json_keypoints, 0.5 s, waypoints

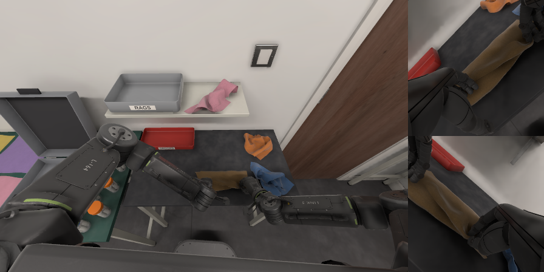R 387 -156 28, 19 15 -97, 95 21 22, 0, tips 13 37 103, 18 46 105, 3 45 104, -10 41 102, -23 43 92. L 349 -2 42, -14 -4 -99, -99 0 14, 60, tips 12 -3 105, 18 -76 106, 3 -76 105, -11 -76 102, -23 -77 91. Base. Camera 129 3 709, 63 4 -78, 6 -100 0
{"right": {"points": [364.0, -174.0, 144.7, 377.7, -158.4, 26.1, 396.8, -154.3, 30.6], "thumb": [13.4, 37.3, 102.7], "index": [18.5, 46.5, 105.1], "middle": [3.1, 44.7, 104.0], "ring": [-10.4, 41.3, 102.4], "little": [-22.7, 42.6, 92.0]}, "left": {"points": [365.7, 2.4, 160.3, 309.0, -1.9, 47.1, 388.7, -1.8, 35.9], "thumb": [12.5, -2.8, 104.8], "index": [18.0, -75.9, 105.6], "middle": [3.4, -75.8, 104.9], "ring": [-10.8, -75.5, 102.3], "little": [-23.4, -77.2, 91.0]}, "base": [0.0, 0.0, 0.000]}

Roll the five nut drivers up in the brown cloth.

{"right": {"points": [364.1, -174.0, 145.0, 377.8, -158.3, 26.4, 396.9, -154.2, 30.8], "thumb": [14.2, 49.1, 97.6], "index": [17.2, 36.5, 101.0], "middle": [3.3, 42.4, 102.9], "little": [-23.1, 43.0, 92.0]}, "left": {"thumb": [12.5, -2.9, 104.9], "index": [18.0, -76.0, 105.6], "middle": [3.4, -75.9, 104.9], "ring": [-10.8, -75.7, 102.3], "little": [-23.3, -76.7, 91.3]}, "base": [-0.1, 0.0, 0.000]}
